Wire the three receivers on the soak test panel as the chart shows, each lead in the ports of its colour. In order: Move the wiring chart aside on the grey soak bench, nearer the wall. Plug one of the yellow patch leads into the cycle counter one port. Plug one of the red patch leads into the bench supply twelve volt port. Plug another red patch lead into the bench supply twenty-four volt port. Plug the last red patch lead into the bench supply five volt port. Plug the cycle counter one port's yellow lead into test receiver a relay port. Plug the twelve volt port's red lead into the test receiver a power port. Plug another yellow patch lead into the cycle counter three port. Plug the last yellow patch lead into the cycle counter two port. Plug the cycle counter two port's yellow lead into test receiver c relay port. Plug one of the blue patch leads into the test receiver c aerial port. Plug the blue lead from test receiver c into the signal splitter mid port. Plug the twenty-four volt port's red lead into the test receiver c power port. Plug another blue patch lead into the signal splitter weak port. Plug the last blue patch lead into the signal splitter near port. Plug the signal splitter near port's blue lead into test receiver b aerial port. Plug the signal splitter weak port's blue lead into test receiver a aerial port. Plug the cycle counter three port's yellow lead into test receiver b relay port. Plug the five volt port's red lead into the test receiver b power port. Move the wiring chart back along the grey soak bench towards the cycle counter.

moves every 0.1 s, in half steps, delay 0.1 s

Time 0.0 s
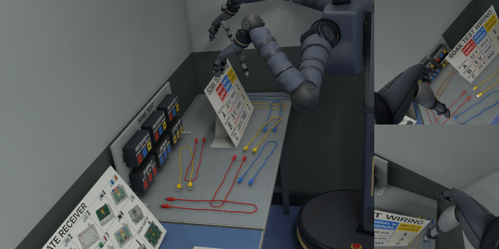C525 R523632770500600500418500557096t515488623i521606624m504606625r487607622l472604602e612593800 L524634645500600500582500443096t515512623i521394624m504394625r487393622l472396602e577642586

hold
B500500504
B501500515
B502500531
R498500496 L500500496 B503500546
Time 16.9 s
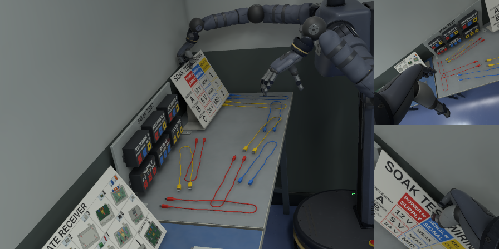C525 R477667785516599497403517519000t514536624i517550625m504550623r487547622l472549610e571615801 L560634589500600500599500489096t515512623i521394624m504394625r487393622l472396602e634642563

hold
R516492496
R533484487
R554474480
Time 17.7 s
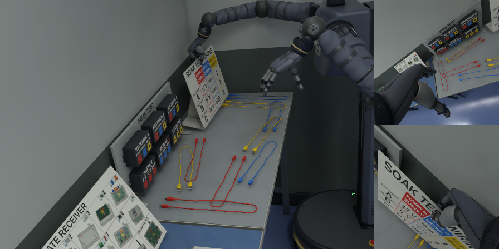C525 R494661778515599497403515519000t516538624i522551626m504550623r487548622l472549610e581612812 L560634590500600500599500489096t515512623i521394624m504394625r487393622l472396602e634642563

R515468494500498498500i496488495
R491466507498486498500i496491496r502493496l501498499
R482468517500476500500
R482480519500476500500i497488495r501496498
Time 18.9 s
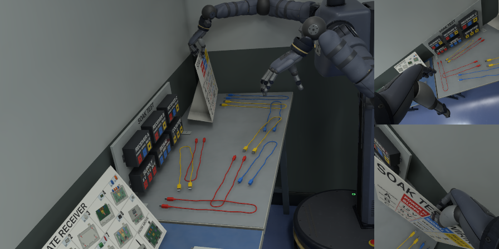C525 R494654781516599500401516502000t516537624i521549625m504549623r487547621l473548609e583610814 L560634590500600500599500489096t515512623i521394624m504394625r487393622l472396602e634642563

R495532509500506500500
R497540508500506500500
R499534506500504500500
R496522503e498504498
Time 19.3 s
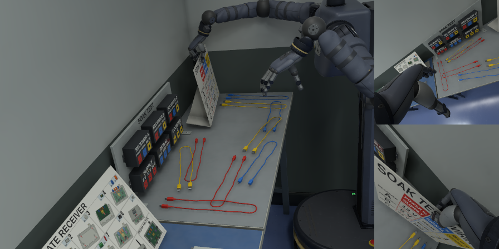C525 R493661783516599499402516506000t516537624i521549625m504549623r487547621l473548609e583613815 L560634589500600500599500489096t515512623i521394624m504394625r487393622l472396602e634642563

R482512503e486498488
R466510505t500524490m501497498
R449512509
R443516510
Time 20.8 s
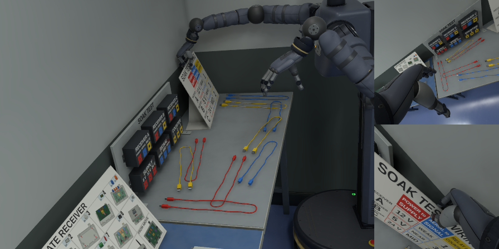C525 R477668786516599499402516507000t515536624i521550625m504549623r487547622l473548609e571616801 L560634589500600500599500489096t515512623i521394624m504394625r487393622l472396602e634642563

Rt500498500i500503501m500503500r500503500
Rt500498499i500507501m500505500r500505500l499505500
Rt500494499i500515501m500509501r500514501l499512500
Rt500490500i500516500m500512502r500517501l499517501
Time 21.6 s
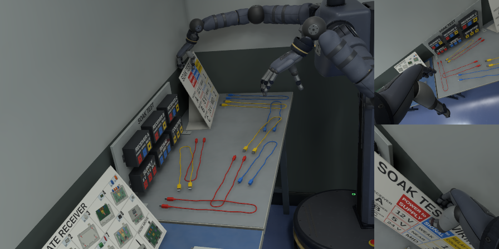C525 R477668786516599499402516507026t515525624i521567626m504565625r487566622l472568609e572616802 L560634589500600500599500489096t515512623i521394624m504394625r487393622l472396602e634642563

Rt500501500
R500494500t500496500i500505500m500506500r500505500l500505500
R498484500
R494470501
R492458501
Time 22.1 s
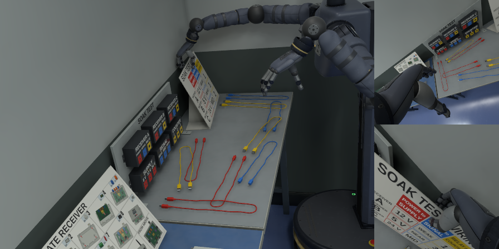C525 R477667786516599499401516507031t515524624i521570626m504570625r487570622l473572610e572616802 L560634589500600500599500489096t515512623i521394624m504394625r487393622l472396602e634642563

R492448501
R494440501
R498450500
R500472500m499501500
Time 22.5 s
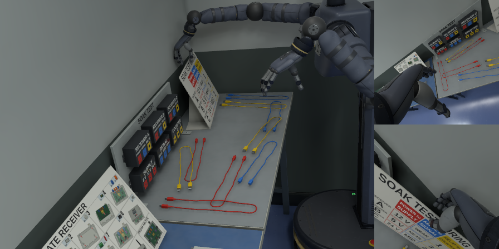C525 R475657786516599499402516507033t515523624i521571626m504571625r487571622l473573609e570611799 L560634589500600500599500489096t515512623i521394624m504394625r487393622l472396602e634642563

hold
hold
hold
R510482499
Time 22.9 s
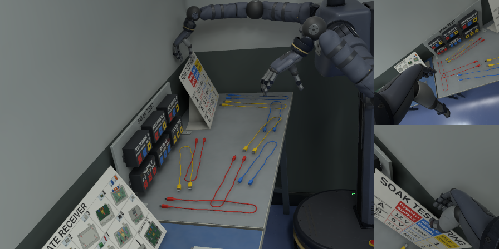C525 R475653786516599499401516507034t515522624i521571626m504571625r487571622l473573609e570610799 L560634589500600500599500489096t515512623i521394624m504394625r487393622l472396602e634642563

R523462493498502500500
R543450476497504505500
R559452457495506507500
R567460442495508507500
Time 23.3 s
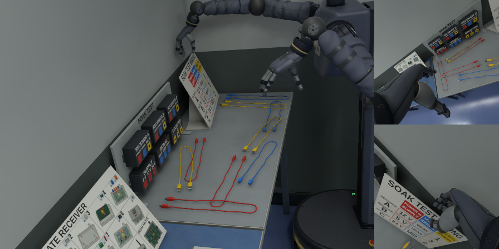C525 R481645782513599497401513508034t515522624i521571626m504572625r487571622l473573609e574607804 L560634589500600500599500489096t515512623i521394624m504394625r487393622l472396602e634642563

R567470434495508507500
R567480430493506507500
R565482430493506507500
R567484428495506505500
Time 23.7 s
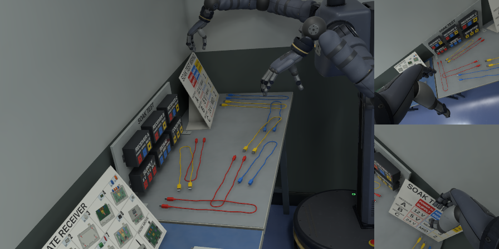C525 R494640770508599494401508513034t515522624i521571626m504572625r487571622l473573609e582604812 L560634589500600500599500489096t515512623i521394624m504394625r487393622l472396602e634642563

R567482428495506505500
R565482428495508507500
R565484428495508507500e506482501
R567484428495506507500e501480496
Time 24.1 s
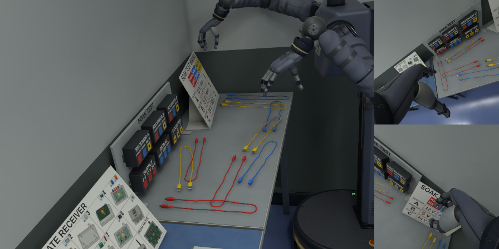C525 R508636755502599490402504518034t515522624i521571626m504572625r487571622l473573609e585601815 L560634589500600500599500489096t515512623i521394624m504394625r487393622l472396602e634642563

R565484430495504505500e497478490
R556486438496502503500
R545488449
R526494470
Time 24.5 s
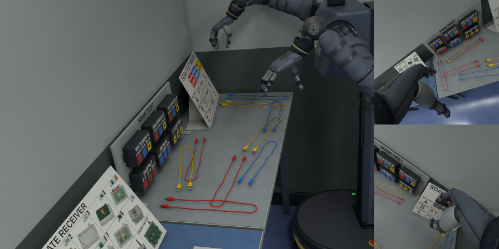C525 R522632739497599486402500522034t515522624i521571626m504572625r487571622l473573609e585597813 L560634589500600500599500489096t515512623i521394624m504394625r487393622l472396602e634642563

hold
R500500500
hold
hold
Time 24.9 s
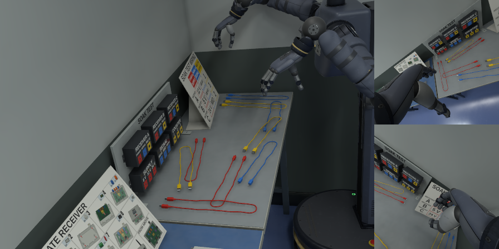C525 R524632736497599486402500521034t515522624i521571626m504572625r487571622l473573609e584596811 L560634589500600500599500489096t515512623i521394624m504394625r487393622l472396602e634642563

Rt500496501i500505501m501496498r500499499
Rt500486502i498516502m501483487r501488493l501494499
Rt500474501i496526500m502474469r502473476l505476489
Rt500471498i495527497m502477460r503471457l507466470
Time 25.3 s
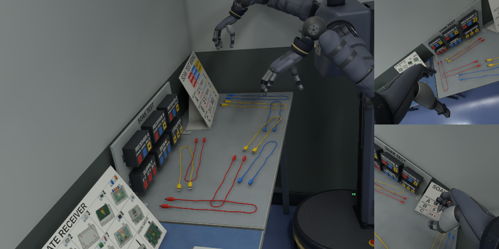C525 R524632736497599486402500521042t515514626i520583628m504559617r488563617l473569609e584596811 L560634589500600500599500489096t515512623i521394624m504394625r487393622l472396602e634642563

Rt500479497i496518496m502490469r502483454l504474455
Rm501498481r501495474l501491464
Rl500500484
Rm500500495r500500498l500502496
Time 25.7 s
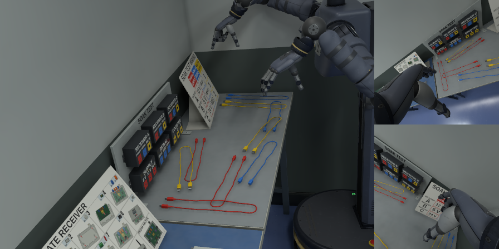C525 R524632736497599486402500521071t515488623i515605624m506543577r490539570l478538563e584596811 L560634589500600500599500489096t515512623i521394624m504394625r487393622l472396602e634642563

Rr500501496l500500497 B500500501
Rr500500498l500500498 B500500504
Rr500500498l500500499 B500500511
Rr500501499 B500500520
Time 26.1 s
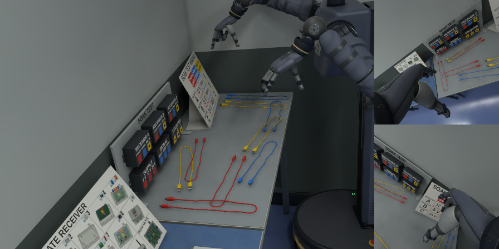C525 R524632736497599486402500521072t515488623i515606624m506543574r490540567l478539560e583596811 L560634589500600500599500490096t515512623i521394624m504394625r487393622l472396602e635642563

Rr500501499 L502500498 B500500529
B500500537
B500500544
R500500498 B500500550
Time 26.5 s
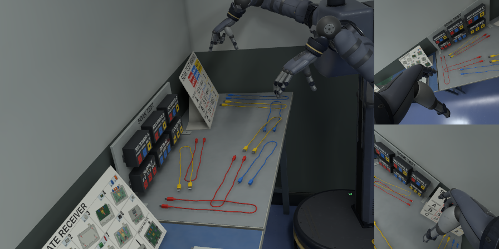C525 R521632724499599486401500511072t515488623i515606624m506543574r490540566l478539560e574596805 L571634581500600500600500499096t515512623i521394624m504394625r487393622l472396602e645642562

L502500500 B500500557
B500500563
R502500498 L502500498 B500500568
B500500572
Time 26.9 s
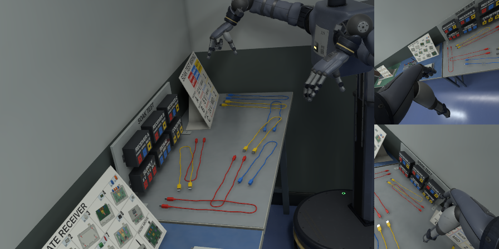C525 R518632700501599486400500494072t515488623i515606624m506543574r490540566l478539560e557596791 L592634569500600500599500517096t515512623i521394624m504394625r487393622l472396602e668642563

B500500577
R500498500 B500500580
B500500582
B500500584
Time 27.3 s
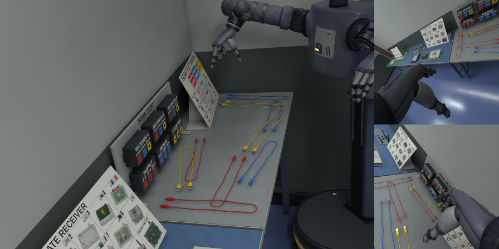C525 R520632670504599487404500471072t515488623i515606624m506543574r490540566l478539560e538596767 L623634559500600500592500539096t515512623i521394624m504394625r487393622l472396602e697642571

L502500501 B500500585
B500500585
B500500583
R502500501 B500500582
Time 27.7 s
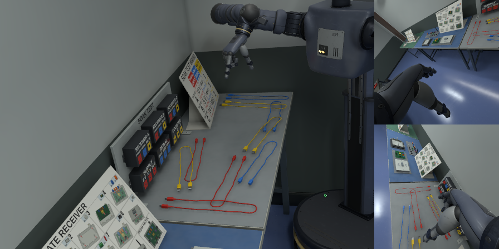C525 R531632638507599488414500448072t515488623i515606624m506543574r490540566l478539560e524595737 L658634556500600500580500561096t515512623i521394624m504394625r487393622l472396602e727642586

B500500579
B500500576
B500500572
B500500567
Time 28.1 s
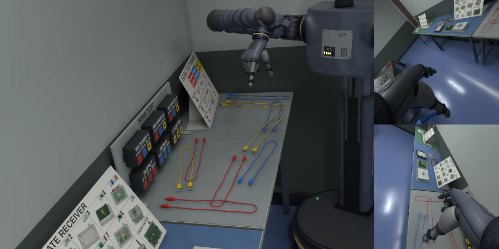C525 R548632612510599490429500430072t515488623i515606624m506543574r490540566l478539560e518595706 L690634562500600500563500577096t515512623i521394624m504394625r487393622l472396602e750642607

B500500561
R498500501 L498498501 B500500555
B500500549
L497500499 B500500541
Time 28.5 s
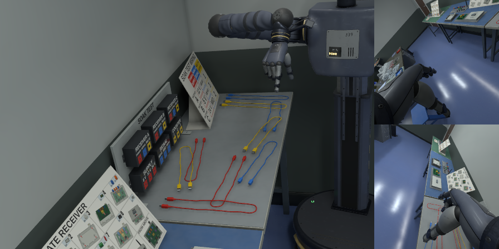C525 R565632595511599492442500418072t515488623i515606624m506543574r490540566l478539560e518595682 L714634571500600500549500587096t515512623i521394624m504394625r487393622l472396602e765642628

R498500501 L497500499 B500500534
B500500526
R496500502 B500500518
L497500499 B500500509
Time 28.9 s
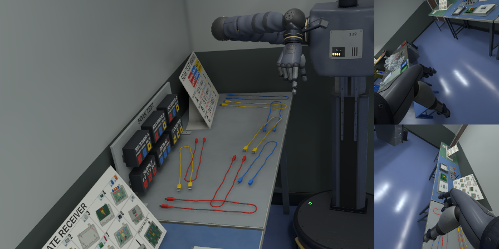C525 R574632588512599493450500413072t515488623i515606624m506543574r490540566l478539560e521595668 L725634578500600500540500592096t515512623i521394624m504394625r487393622l472396602e772642640

B503500503
B511500500
B522500499
B533500500
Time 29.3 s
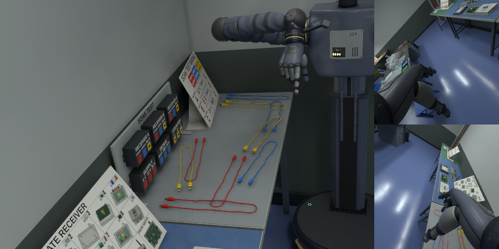C525 R574631585512599493451500413072t515488623i515606624m506543574r490540566l478539560e520596664 L725634577500600500539500592096t515512623i521394624m504394625r487393622l472396602e772642640

B544500500
R497504493 L497502493 B553500501
B559500501
B563500501
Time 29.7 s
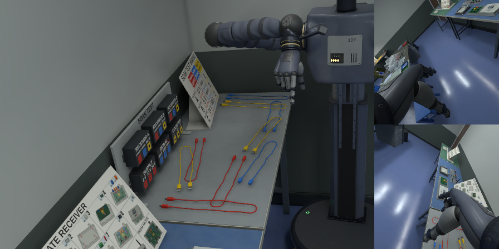C525 R568632569512599493451500413072t515488623i515606624m506543574r490540566l478539560e513596648 L718634561500600500539500592096t515512623i521394624m504394625r487393622l472396602e765642624

B566500501
B567500501
B565500501
B561500501
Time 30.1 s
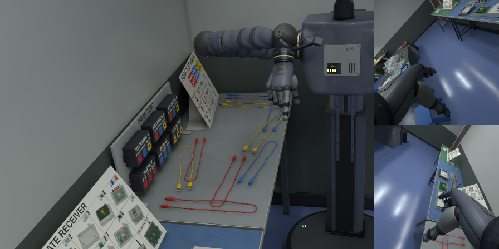C525 R556632540512599493451500413072t515488623i515606624m506543574r490540566l478539560e502596622 L706634532500600500539500592096t515512623i521394624m504394625r487393622l472396602e754642599

B555500501
B547500500
B537500500
B527500500
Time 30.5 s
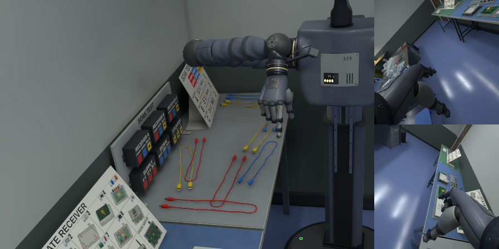C525 R547632519512599494452501413072t515488623i515606624m506543574r490540566l478539560e493596600 L698634511500600500539499592096t515512623i521394624m504394625r487393622l472396602e745642577

B515500500
B505500499
B500500494
B499500485
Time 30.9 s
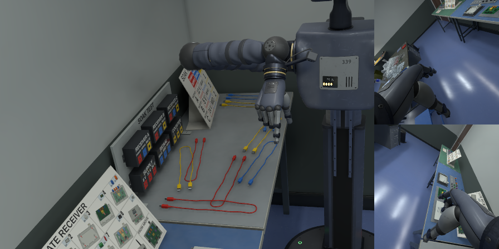C525 R545632513513599494452501413072t515488623i515606624m506543574r490540566l478539560e490596593 L695634505500600501539499592096t515512623i521394624m504394625r487393622l472396602e742642570

B499500476
R495502498 L494500496 B500500469
B500500462
B500500454
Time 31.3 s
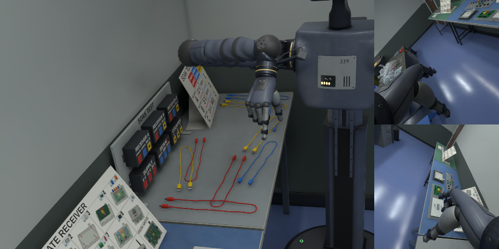C525 R537632520512599493445500416072t515488623i515606624m506543574r490540566l478539560e489596601 L686634501500600500546500589096t515512623i521394624m504394625r487393622l472396602e739642563

B500500448
R499498503 B500500442
L497500499 B500500437
B500500431
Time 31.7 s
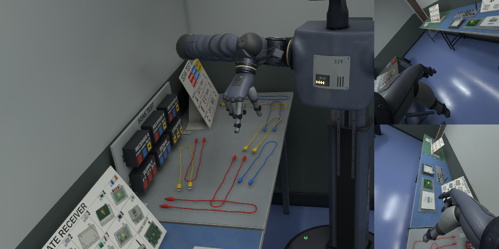C525 R521632535510599491432500426072t515488623i515606624m506543574r490540566l478539560e487596621 L666634492500600500559500581096t515512623i521394624m504394625r487393622l472396602e728642545

R498500501 B500500427
B500500423
B500500420
R500500503 B500500417
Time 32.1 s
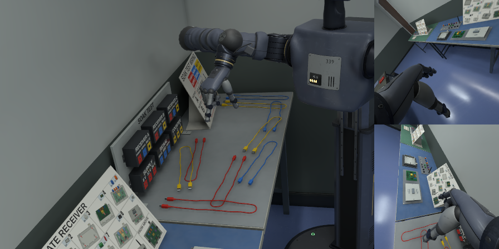C525 R504632559508599489418500443072t515488623i515606624m506543574r490540566l478539560e489596650 L635634485500600500576500565096t515512623i521394624m504394625r487393622l472396602e709642524

B500500416
B500500415
B500500415
B500500416
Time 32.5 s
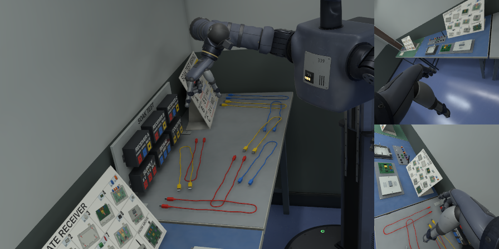C525 R492632590505599487406500465072t515488623i515606624m506543574r490540566l478539560e500596681 L600634485500600500590500545096t515512623i521394624m504394625r487393622l472396602e682642505

B500500418
B500500420
B500500423
B500500427
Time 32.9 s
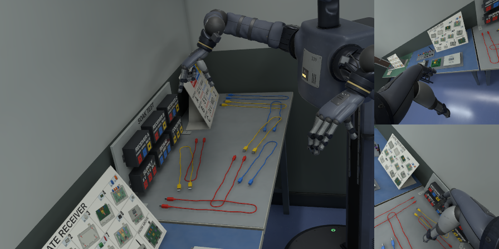C525 R487632622502599486401500489072t515488623i515606624m506543574r490540566l478539560e517596709 L568634494500600500598500522096t515512623i521394624m504394625r487393622l472396602e651642493

B500500432
B500500437
B500500442
B500500448
